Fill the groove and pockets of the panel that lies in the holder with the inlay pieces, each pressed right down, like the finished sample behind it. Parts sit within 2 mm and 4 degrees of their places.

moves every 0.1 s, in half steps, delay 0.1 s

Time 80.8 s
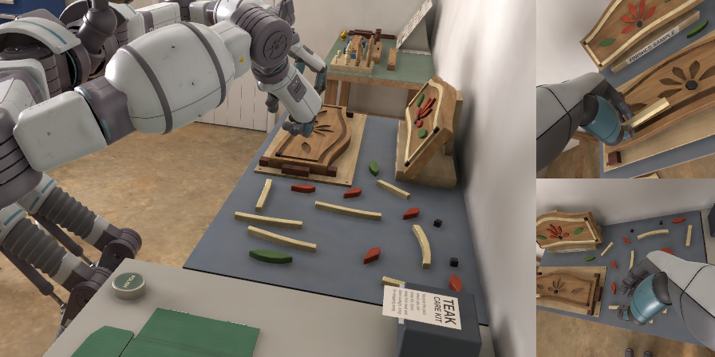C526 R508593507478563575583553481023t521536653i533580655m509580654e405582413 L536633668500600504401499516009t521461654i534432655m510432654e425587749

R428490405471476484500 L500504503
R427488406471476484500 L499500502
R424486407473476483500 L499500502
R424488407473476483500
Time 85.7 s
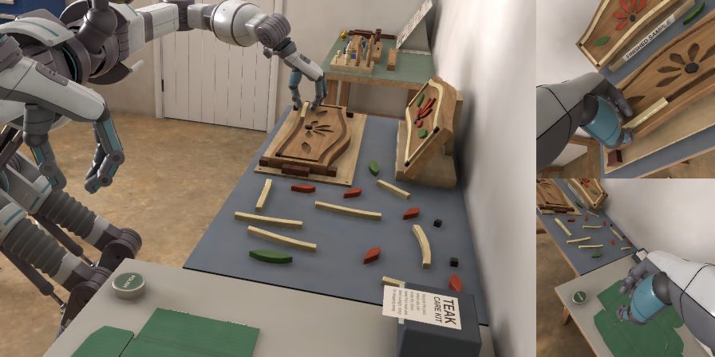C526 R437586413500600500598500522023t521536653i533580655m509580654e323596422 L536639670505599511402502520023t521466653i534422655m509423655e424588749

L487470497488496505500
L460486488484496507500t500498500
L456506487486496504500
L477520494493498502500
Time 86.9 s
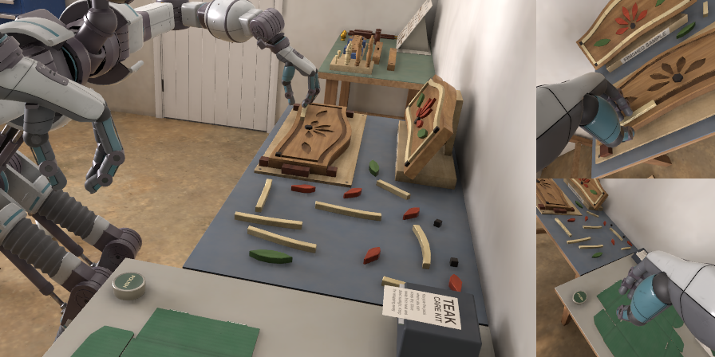C526 R437586414500600500598500522023t521536653i533580655m509580654e323596422 L529635665501600500402501519023t521463653i534420654m509421655e419588751

Re498500499 L493490386502524501500e577490475
L493496376500528500500e585486469
L490498373500532500500
L490500373500534500500
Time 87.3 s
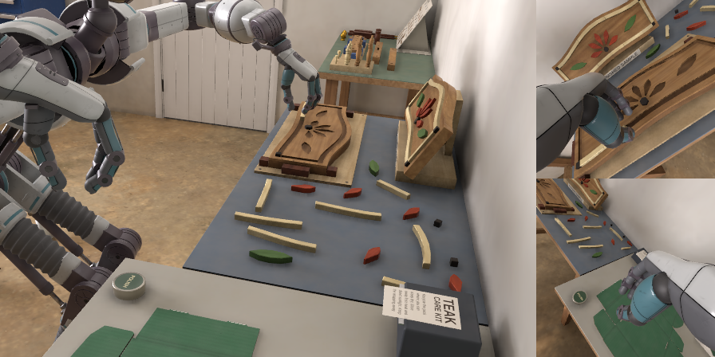C526 R437586413500600500598500522023t521536653i533580655m509580654e323596422 L527633640500600501407500536025t521465653i534419655m509420655e434586746

L492498372497536500500
L490502373499536502500e591492446
R500500500 L492502374499538502500e591488440
L492500372497540500500e589496436
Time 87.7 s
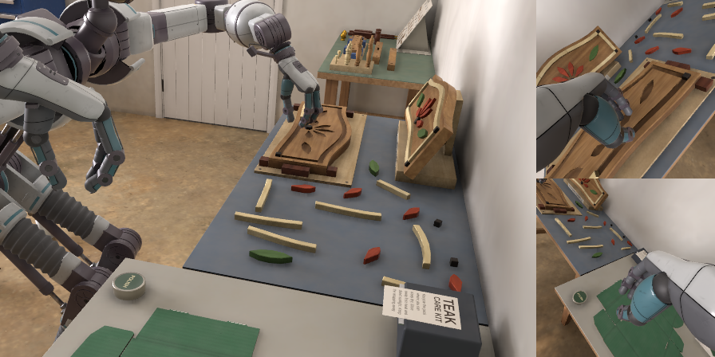C526 R437586413500600500598500522023t521536653i533580655m509580654e324596422 L525633612500600501420499560025t521465653i534419655m509420655e454585735

L490502373498540499500e589502426
L492500374498540499500e586498420
L490500373499542502500e585498412
L490500373499542502500e582502407
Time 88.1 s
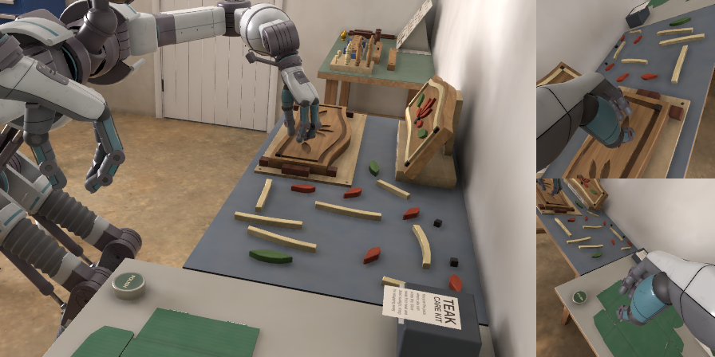C526 R437586413500600500598500522023t521536653i533580655m509580654e324597422 L523633585500600501442500581025t521465653i534419655m509420655e474584719

L492500372498540499500e577500400
L492500374498540499500e570504399
L492500374497540500500e565506393
L490500373497538500500e560510386
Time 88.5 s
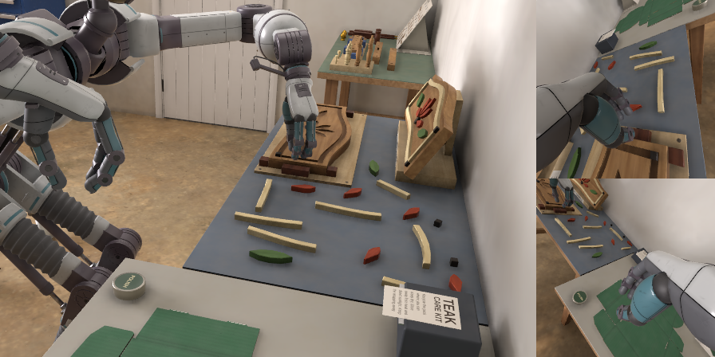C526 R437586413500600500598500522023t521536653i533580655m509580654e324597422 L521633557500600501470499595025t521465653i534419655m509420655e492584697

L490500373498536499500e554510381
L492500374498534499500e546510378
L490502373500532500500e539512374
L491504376500528500500e531514370
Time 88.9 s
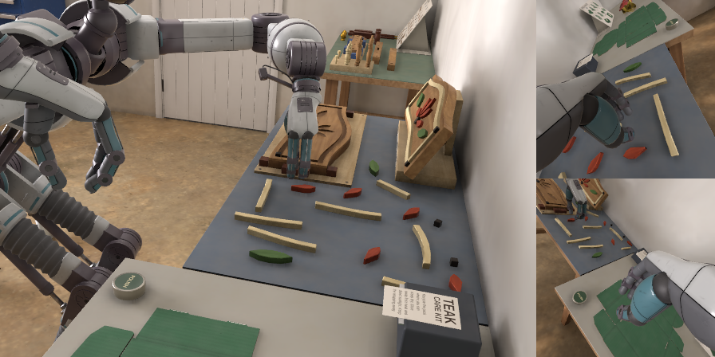C526 R437586413500600500598500522023t521536653i533580655m509580654e324597422 L519633529500600501497499600025t521465653i534419655m509420655e504585671

L493510383498524499500e522516378
L493520398498520499500e514520395
L495526437498514499500e506520435
L499528473e502518473
